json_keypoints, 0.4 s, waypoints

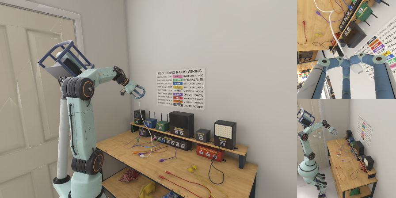R 411 35 483, 66 -30 -69, 74 7 67, 5, tips 0 1 132, 15 8 132, -11 6 131. Base. Camera -327 -722 628, 72 68 -15, 68 -73 -5
{"arm": {"points": [332.6, 71.3, 566.1, 402.3, 34.0, 475.0, 420.7, 35.8, 491.7], "thumb": [0.0, 1.5, 131.7], "index": [15.2, 8.1, 132.0], "middle": [-11.4, 5.8, 130.9]}, "base": [0.0, 0.0, 0.000]}

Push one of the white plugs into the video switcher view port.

{"arm": {"points": [318.3, 58.0, 640.1, 410.9, 36.1, 566.1, 423.3, 42.5, 583.1], "thumb": [0.0, 3.4, 129.7], "index": [11.2, 6.1, 130.0], "middle": [-9.4, 4.9, 129.8]}, "base": [0.0, -0.1, 0.000]}
